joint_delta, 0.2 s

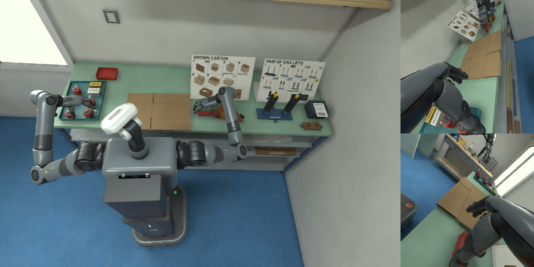R joints 12 55 3 102 103 -94 -66, 487 -314 903, 2 17 -98, 2 98 17, 96, tips 17 -13 122, 29 106 123, 6 107 125, -18 107 121. L joints -9 55 34 124 100 -93 -33, 417 377 1002, 2 -11 -99, -57 82 -10, 96, tips 17 13 122, 29 -106 123, 6 -107 125, -18 -107 121. Torso joints 622. Base. Camera -324 -156 2044, 49 -10 -86, -6 -100 8

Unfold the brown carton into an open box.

Rt500500500i500500500m500500500r500500500 L531492436473514499421500 B500500500
